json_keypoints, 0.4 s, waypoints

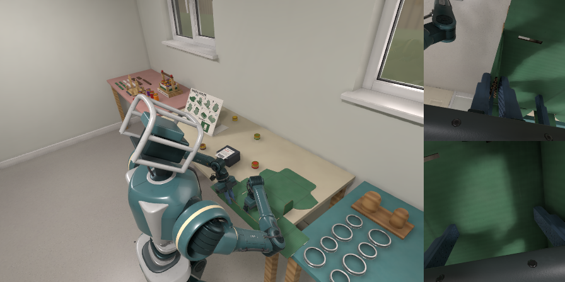R 446 -25 815, 0 0 -100, -100 0 0, 110. L 373 79 861, 1 -47 -89, 100 2 0, 13. Base. Camera -149 -639 1829, 43 71 -55, 82 -56 -8
{"right": {"points": [446.2, -24.4, 934.8, 511.2, -24.5, 814.8, 381.3, -24.6, 814.8]}, "left": {"points": [371.7, 135.2, 966.8, 389.8, 79.7, 860.6, 356.8, 79.0, 860.5]}, "base": [0.0, 0.0, 0.000]}

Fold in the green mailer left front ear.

{"right": {"points": [446.3, -24.6, 922.9, 511.1, -24.6, 802.9, 381.1, -24.6, 803.0]}, "left": {"points": [375.5, 133.4, 964.5, 389.7, 77.4, 858.6, 363.5, 76.9, 858.6]}, "base": [0.4, -0.2, 0.000]}
